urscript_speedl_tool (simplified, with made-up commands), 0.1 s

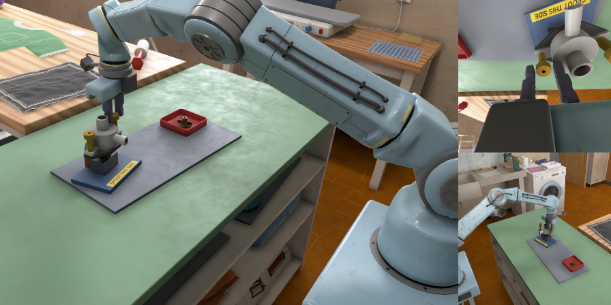R -209 449 883, 0 100 0, -39 0 -92, 28. Base. Camera 586, 4 52 85, 100 -9 0

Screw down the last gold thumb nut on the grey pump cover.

speedl(in_tool([-0.025, 0.007, 0.005, 0.01, -0.01, -1.94]), a=5)
rq_move(157)
set_base([0.000, 0.000, 0.00])
